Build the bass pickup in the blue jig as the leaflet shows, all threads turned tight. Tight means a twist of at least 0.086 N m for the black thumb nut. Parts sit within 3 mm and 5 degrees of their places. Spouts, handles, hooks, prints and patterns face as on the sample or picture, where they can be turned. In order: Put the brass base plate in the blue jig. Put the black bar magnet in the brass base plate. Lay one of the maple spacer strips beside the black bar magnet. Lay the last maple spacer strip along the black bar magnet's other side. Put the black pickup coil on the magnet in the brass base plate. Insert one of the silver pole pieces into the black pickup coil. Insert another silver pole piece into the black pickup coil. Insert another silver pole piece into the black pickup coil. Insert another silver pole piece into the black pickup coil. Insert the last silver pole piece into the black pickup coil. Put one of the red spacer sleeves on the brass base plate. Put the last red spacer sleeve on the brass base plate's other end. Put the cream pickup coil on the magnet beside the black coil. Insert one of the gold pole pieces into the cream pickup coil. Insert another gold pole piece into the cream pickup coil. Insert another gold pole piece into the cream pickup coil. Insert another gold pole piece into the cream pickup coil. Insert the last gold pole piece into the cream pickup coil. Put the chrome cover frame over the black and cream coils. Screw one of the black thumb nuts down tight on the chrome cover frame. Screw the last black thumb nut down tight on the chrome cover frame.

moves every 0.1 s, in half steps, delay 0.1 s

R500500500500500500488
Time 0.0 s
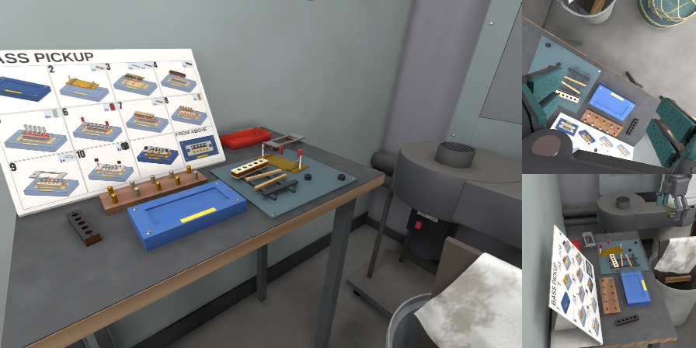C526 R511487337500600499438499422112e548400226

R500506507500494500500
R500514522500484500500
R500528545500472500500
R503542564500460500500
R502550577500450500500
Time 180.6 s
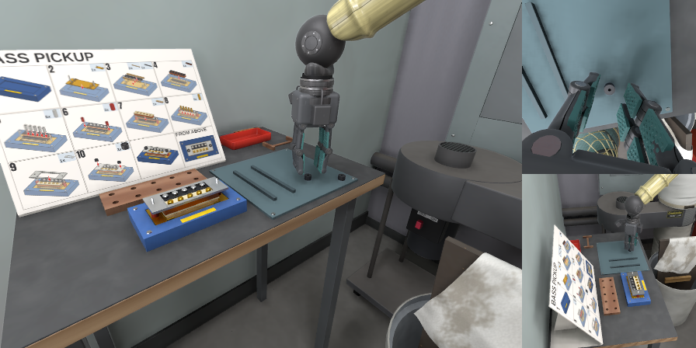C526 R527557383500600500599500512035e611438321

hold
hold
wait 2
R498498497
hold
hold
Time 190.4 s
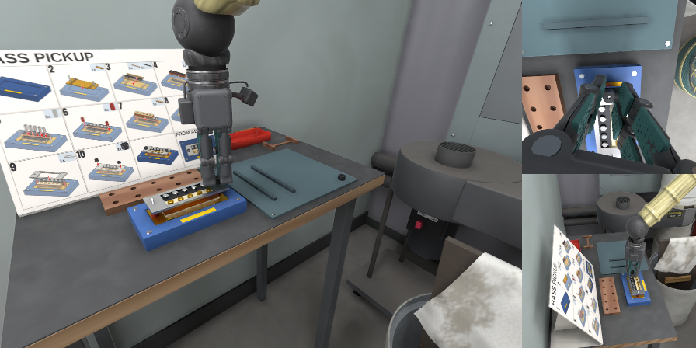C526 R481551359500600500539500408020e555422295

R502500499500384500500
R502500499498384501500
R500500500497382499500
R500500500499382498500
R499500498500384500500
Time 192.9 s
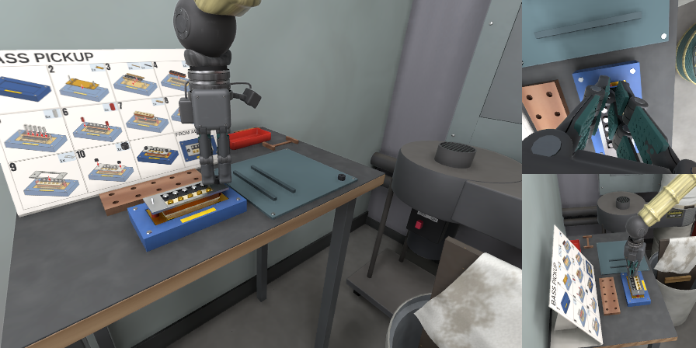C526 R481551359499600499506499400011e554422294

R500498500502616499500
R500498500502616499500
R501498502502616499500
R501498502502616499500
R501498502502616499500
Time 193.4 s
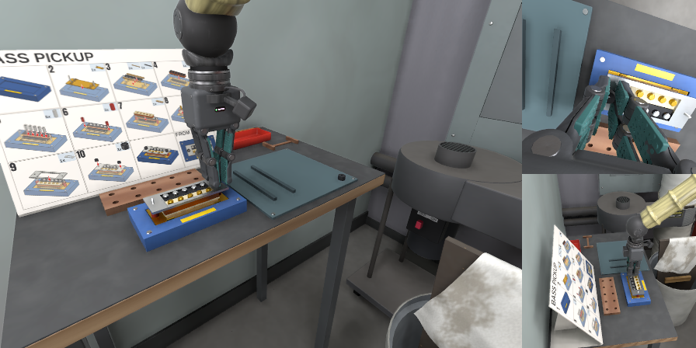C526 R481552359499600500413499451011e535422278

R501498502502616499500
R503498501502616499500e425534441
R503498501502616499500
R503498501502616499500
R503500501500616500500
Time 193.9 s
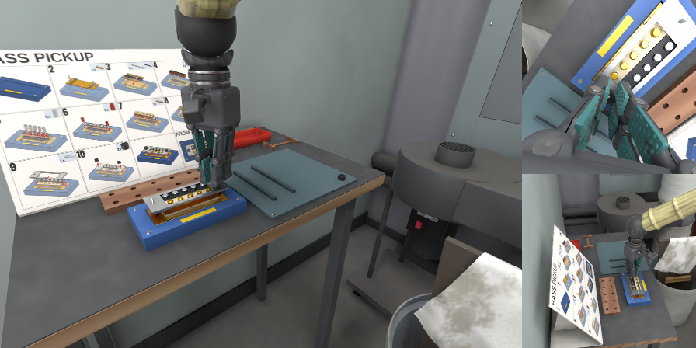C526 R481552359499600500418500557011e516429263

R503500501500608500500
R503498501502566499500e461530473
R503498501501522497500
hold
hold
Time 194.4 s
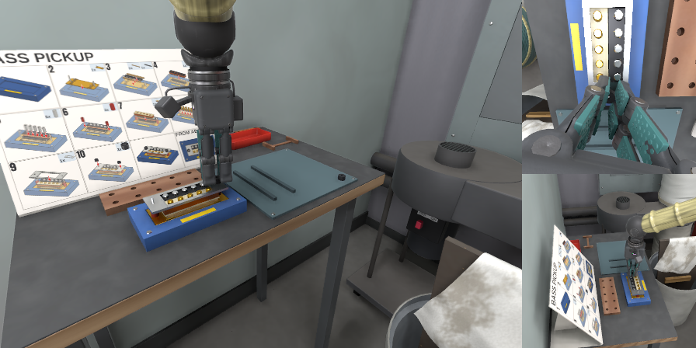C526 R481552359500600500467500595011e505437255

R500500500500500500500
hold
hold
hold
R500498500500498500510
R500498500500498500509
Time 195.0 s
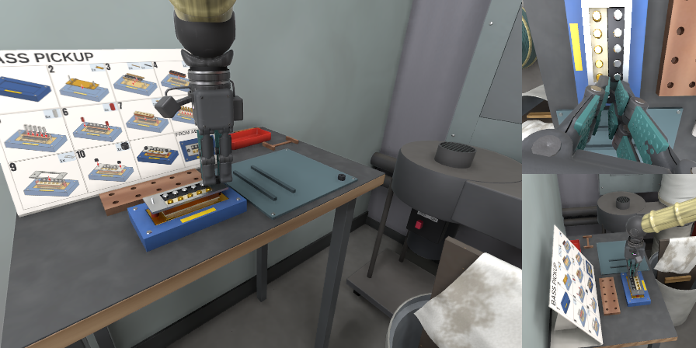C526 R481552359500600500468500595011e504437254

R502500499
hold
R501500497500496500500
R500500500502460499500
R503500501501412497500
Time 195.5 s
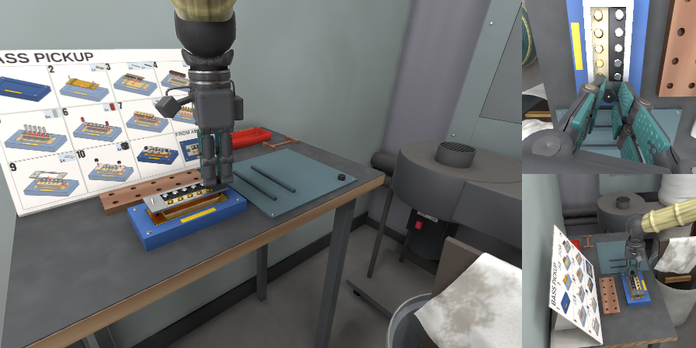C526 R481552359500600500463500593020e505437255

R503498501499388498500
R501498502500382500500e560462545
R500498500500382500500
R499498498499384498500
R499500498499384498500
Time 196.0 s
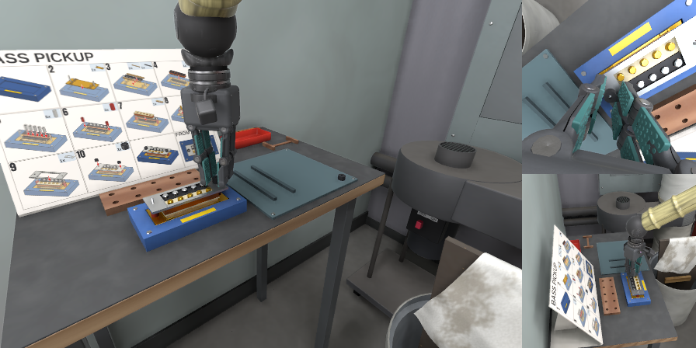C526 R481552359500600500401500513020e519427265

R499500498500384500500
R499498498500384500500
R499498498499384498500
R499500498499384498500
R499500498499384498500e568498559
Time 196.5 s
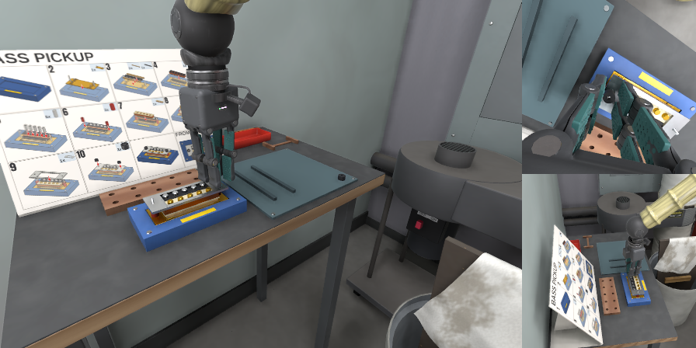C526 R481551359500600500445500416020e538421280

R501498497498384501500
R502500499498384501500e568508561
R502502499499384498500
R499500498499382498500
R499500498499382498500
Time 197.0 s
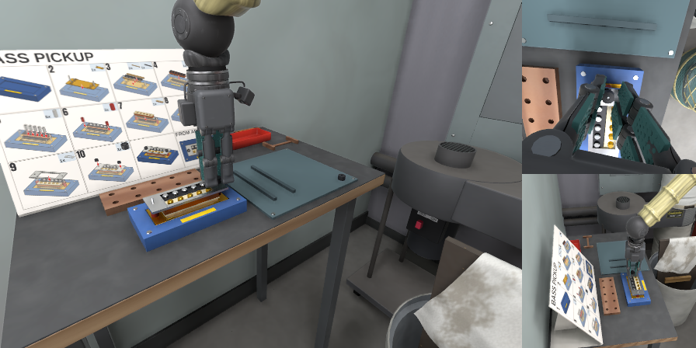C526 R481551359501600500551500414020e557423297

R503500501498384501500
R502500499498384501500
R500500500499384498500
R499498498499384498500
R499498498497384499500
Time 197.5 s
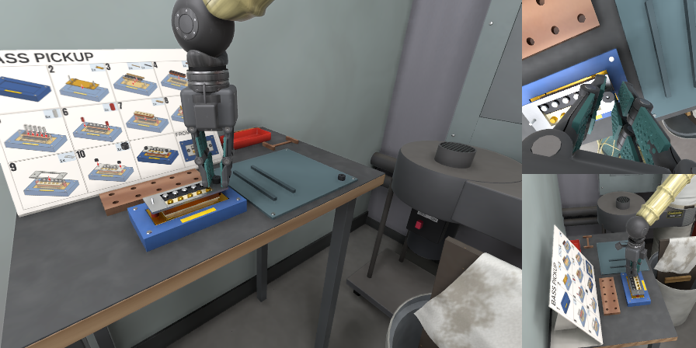C526 R481551359500600500600500508020e574431313

R502500499498384501500
R500500500498388501480
R500500500500422500500
R499500498500470500500
hold
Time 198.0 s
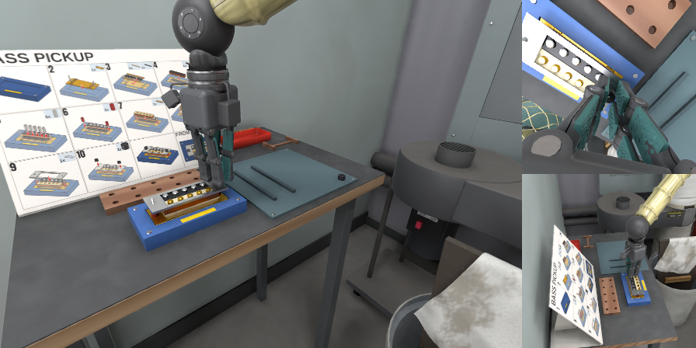C526 R481551359500600500555500583011e585442325

hold
R500498500500534500500
R502498499500580500500
R502500499502608499500
R502500499502616499500
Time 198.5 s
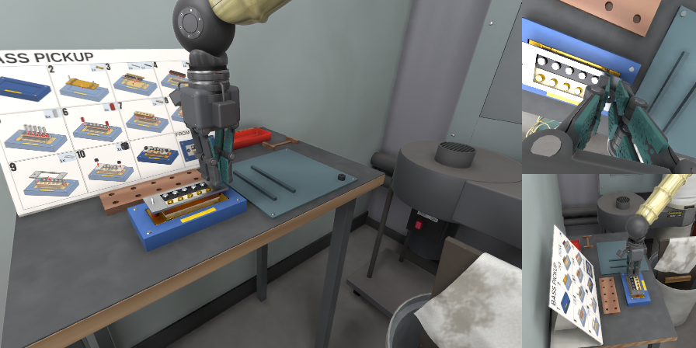C526 R481551359499600500583501556011e582440322

R502500499502618499500
R500500500502618499500
R502500499502620499500
R502500499502620499500
R502500499502618499500
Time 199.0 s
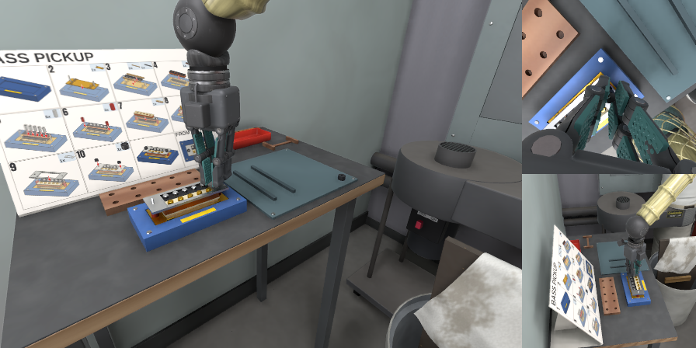C526 R481551359499600499587501450011e569428309

R500500500502618499500
R500500500502618499500
R500500500502618499500
R500500500501616497500
R500500500501616497500
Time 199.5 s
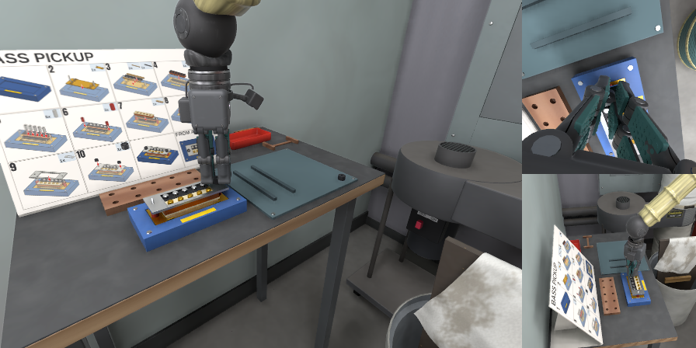C526 R481551359499600500493500400011e552422292

R501498502502618499500
R501498502502618499500
R501498502502616499500
R501500502502616499500
R501500502502616499500e421524436
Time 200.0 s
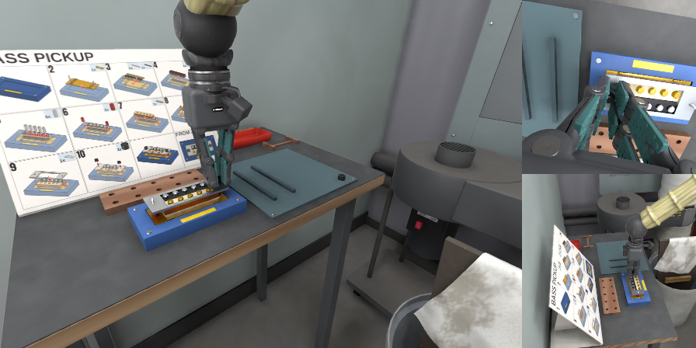C526 R481552359499600499407499463011e533422276

R503500501502616499500
R503500501502616499500
R503500501502618499500
R501500502502616499500
R501500502502616499510
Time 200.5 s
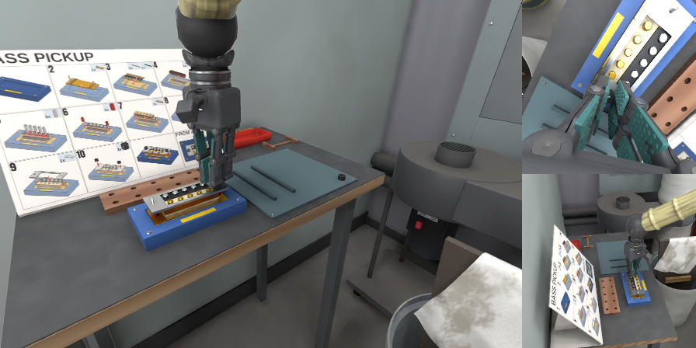C526 R481552359499600500426499568011e514430261

R501500502502584499509e451538465
R501500502502536499500
hold
hold
R501500497499468498500
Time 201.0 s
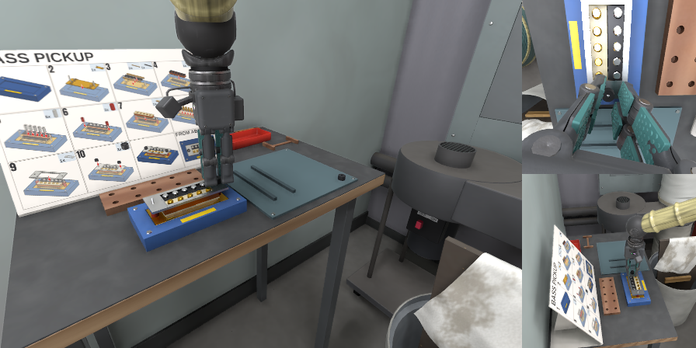C526 R481552360500600500467499594020e505437255

R501500497499422498500
R501498502500392500500
R503498501500384500500
R499498498499384498500
R498500497499384498500e560470545
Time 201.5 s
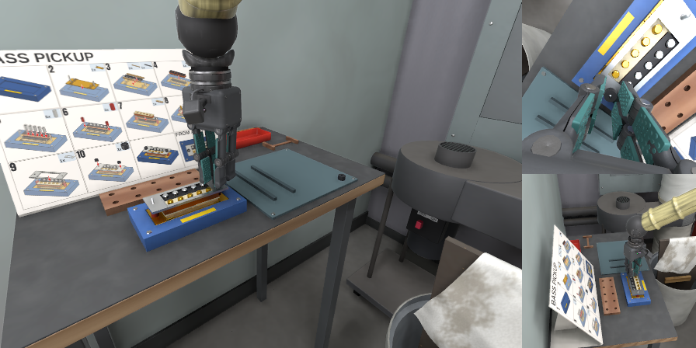C526 R481552359500600500408500539020e515429263

R499498498500382500500
R500498500500382500500
R500498500499382498500
R499500498499384498500
R499500498500384500500
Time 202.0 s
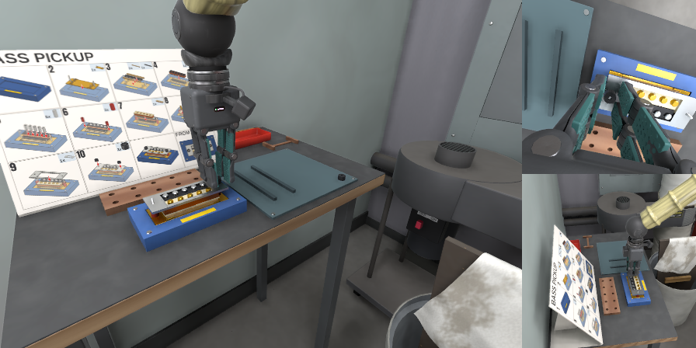C526 R481552359500600500425500434020e534422277

R501500497500384500500
R501498497499384498500
R499500498499384498500e564510559
R500500500497384499500
R502500499497382499500
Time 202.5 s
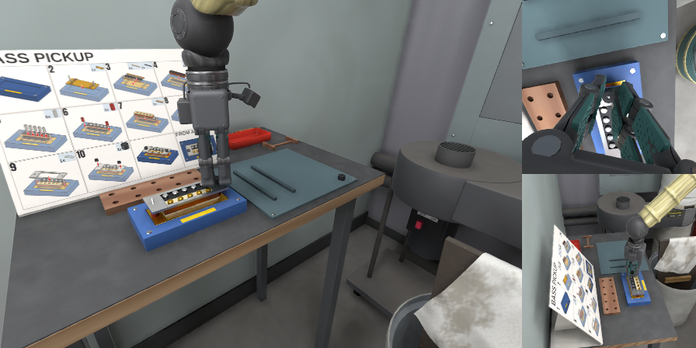C526 R481551359500600500527500404020e552422293

R502500499498384501500
R499502498500384500500
R499500498499382498500
R500500500499384498500
R501498502498384501500
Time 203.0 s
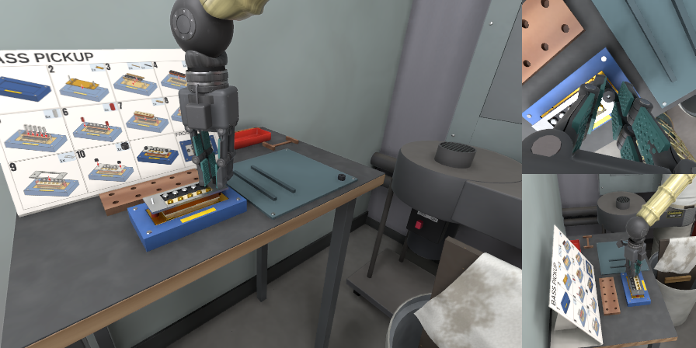C526 R481551359501600500598500482020e570429310

R502498499498384501500
R501500497499386498500
R499500498499388498500
R497498499498412501480
R500500500498458501500
